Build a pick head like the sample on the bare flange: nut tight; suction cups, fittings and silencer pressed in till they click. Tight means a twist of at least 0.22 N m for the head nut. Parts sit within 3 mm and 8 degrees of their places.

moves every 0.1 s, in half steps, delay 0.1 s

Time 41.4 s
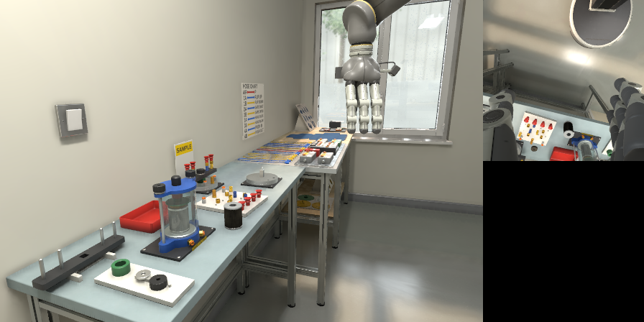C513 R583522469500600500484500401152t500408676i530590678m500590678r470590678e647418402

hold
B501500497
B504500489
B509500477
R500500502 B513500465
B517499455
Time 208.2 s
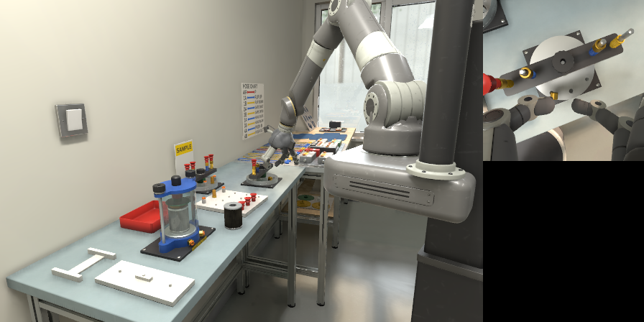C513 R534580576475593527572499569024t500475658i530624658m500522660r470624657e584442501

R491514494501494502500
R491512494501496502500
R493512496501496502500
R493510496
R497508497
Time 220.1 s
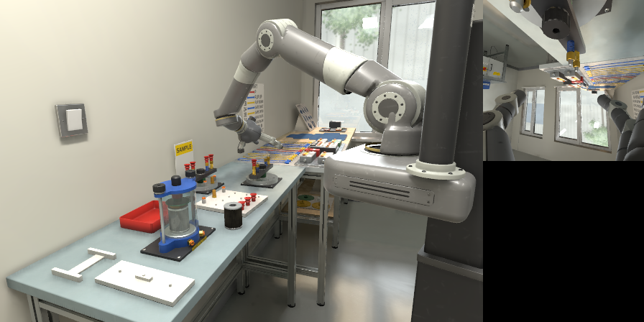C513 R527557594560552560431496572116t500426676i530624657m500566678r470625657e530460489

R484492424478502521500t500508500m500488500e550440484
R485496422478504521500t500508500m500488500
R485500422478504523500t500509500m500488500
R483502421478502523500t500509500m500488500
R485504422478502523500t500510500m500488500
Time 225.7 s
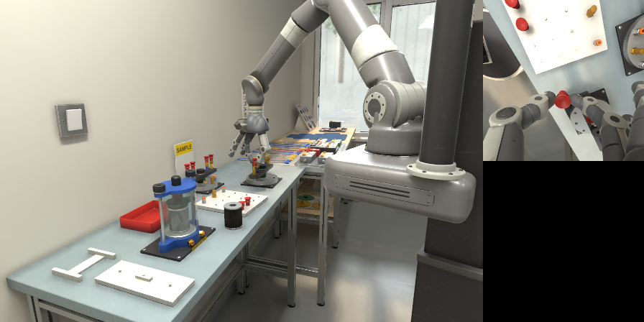C513 R514562548498600502435497576020t500476675i530611667m500519678r470611667e570434489

R512476615
R511502594e501546552
R507524568
R505532538
R500530515
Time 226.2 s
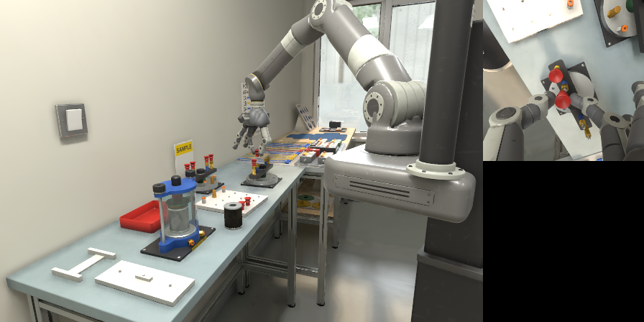C513 R516560572498600501435498576020t500476675i530611667m500519678r470611667e571445502

R500518502
hold
hold
hold
R498508500498500500500t500509497m500486495
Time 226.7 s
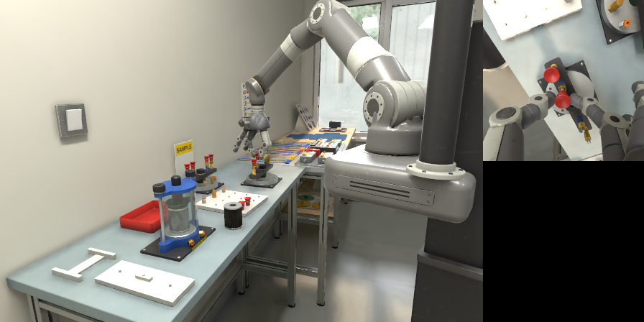C513 R516564574498600502435497576020t500476675i530611667m500519678r470611667e570447504

R500516500497500497500t500520492i500498501m500471487r500498501
R500518500t500529486i500494504m500458476r500495503
R500516502t500529486i500492505m500457475r500492505
R502516500i500492505r500492505
R500520500i500492504r500492505
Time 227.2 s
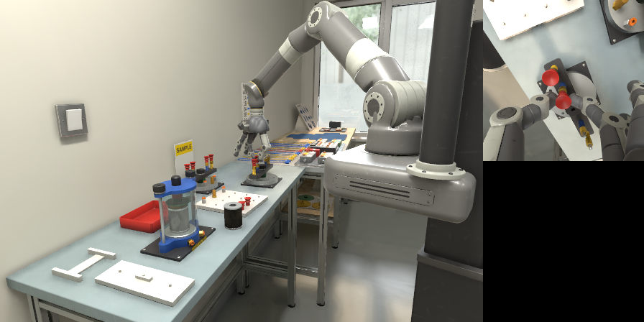C513 R516568574500600501435499576016t500479674i530606670m500518677r470607670e569450505

R500526500t500527488i500494503r500494503
R500528500i500495502
Ri500495502r500497501
Rr500497501
R500512500
R502506500
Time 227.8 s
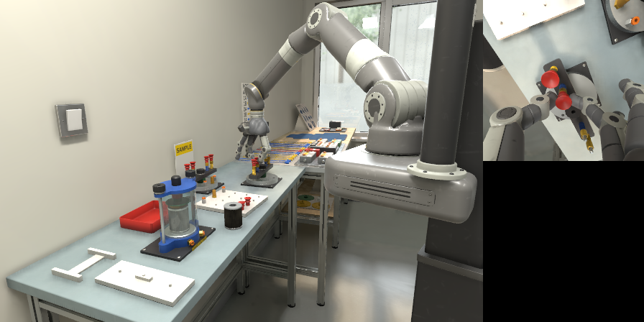C513 R516570574499600501435499576016t500479674i530595676m500518677r470597675e568451506

R502502500
R500498500
R500498500
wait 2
Rt500514495m500476490
Rt500501500m500499500
Rt500499500m500501500
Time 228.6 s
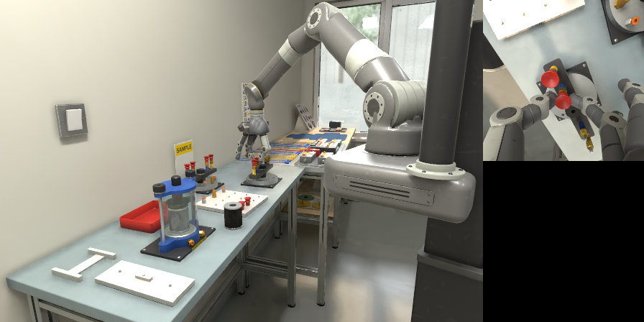C513 R516569574500600501435499576017t500478674i530595676m500518678r470595676e569450506

Rt500498500m500502500
Rt500497499m500502499
Rt500492500i500508496m500509500r500508496
Rt500490501i500519490m500510500r500518490
Rt500493501i500520488m500507500r500520488
Rt500497501i500518488m500503500r500518488
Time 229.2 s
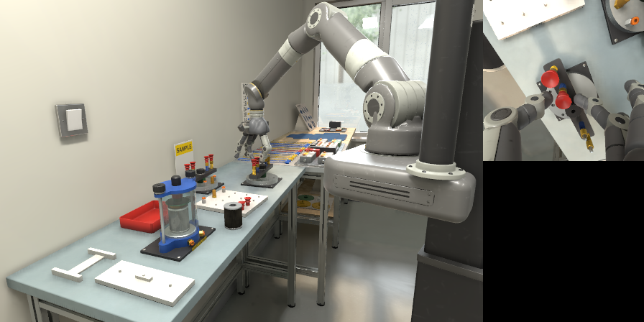C513 R516569574500600501435499576036t500469675i530607670m500529678r470607670e569450506

Ri500512491r500513490
R500488500i500509493
R500468500r500505496
R499454489
R497454472i500501499
